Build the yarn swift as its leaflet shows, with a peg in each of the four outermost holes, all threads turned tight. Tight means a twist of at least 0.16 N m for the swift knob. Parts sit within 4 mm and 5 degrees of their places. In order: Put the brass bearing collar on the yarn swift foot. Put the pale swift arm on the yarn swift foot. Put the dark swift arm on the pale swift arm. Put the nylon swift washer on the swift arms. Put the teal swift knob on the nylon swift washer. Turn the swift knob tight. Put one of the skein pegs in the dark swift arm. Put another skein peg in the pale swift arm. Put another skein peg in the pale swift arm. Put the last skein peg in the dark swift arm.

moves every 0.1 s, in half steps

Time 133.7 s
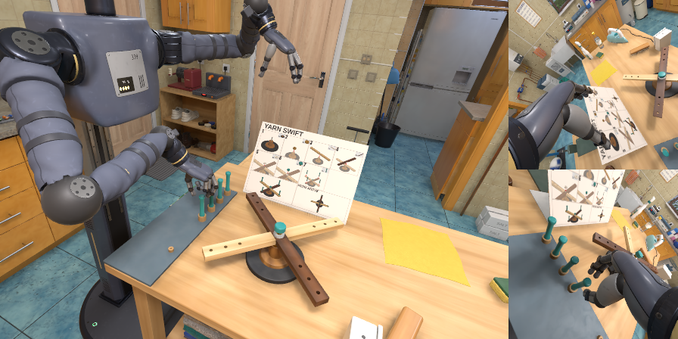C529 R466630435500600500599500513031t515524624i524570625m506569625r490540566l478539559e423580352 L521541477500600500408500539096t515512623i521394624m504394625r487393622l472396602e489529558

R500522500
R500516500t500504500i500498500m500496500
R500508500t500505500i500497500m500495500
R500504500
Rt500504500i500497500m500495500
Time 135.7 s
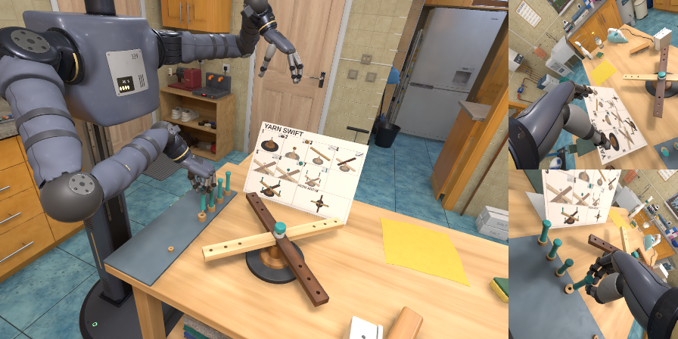C529 R468625433500600500599500511009t515535623i524564625m506553624r490540559l479540554e424578351 L521541477500600500408500539096t515512623i521394624m504394625r487393622l472396602e489529559

R553458445500508500500t501509497i498490497r500501497l500500498
R565460432500510500500e499452464
R571462428500510500500e499450464
R571464426500510500500t501510497i498489497r499501499l500501499e496454467
R571466426500508500500e496460474
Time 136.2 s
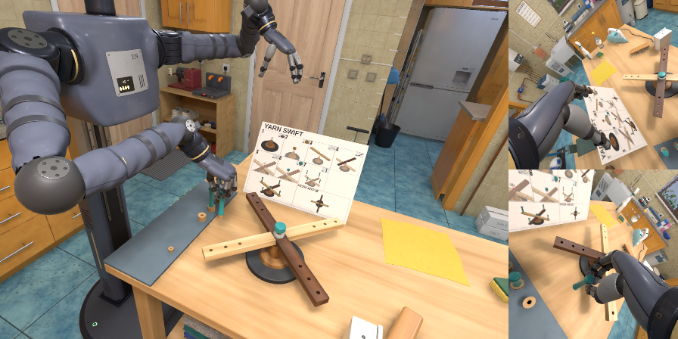C529 R487615414499600500600501502009t515535623i524564625m506553624r490541557l479540552e423566343 L521541477500600500408500539096t515512623i521394624m504394625r487393622l472396602e489529559

R571468426500508500500m500499500r500501499e496464478
R572472424500510500500t501511497r500502499l500501499e498470485
R574476425501510498500i498488496e501474490
R575480423501510498500t501513496e504476493
R573486422500510500500t501515495i498487496m500499499e509478497
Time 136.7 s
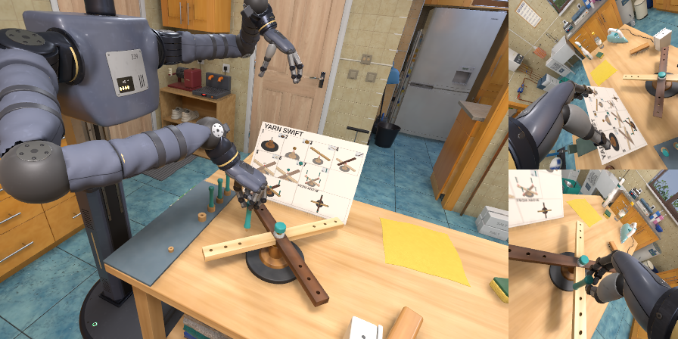C529 R505608395500600500600500494008t515535624i524564625m506552624r490543556l478542551e424558339 L521541477500600500408500539096t515512623i521394624m504394625r487393622l472396602e489529558

R573490422500510500500e514482502
R575492423499510497500i498486496m500498500e517488507
R575494423499510497500e522488511
R573498422499508497500
R573500420501508498500t505515495i497486495
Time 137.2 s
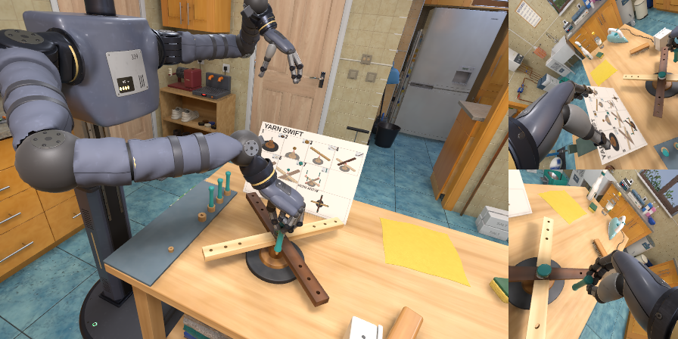C529 R527607372500600500599500485006t513536623i525563626m506551624r490543556l478542551e429554341 L521541477500600500408500539096t515512623i521394624m504394625r487393622l472396602e489529558

R575502421501508498500
R573504422498508499500
R569506427498506499500
R562506436499506497500
R544504453t506515495i496485495
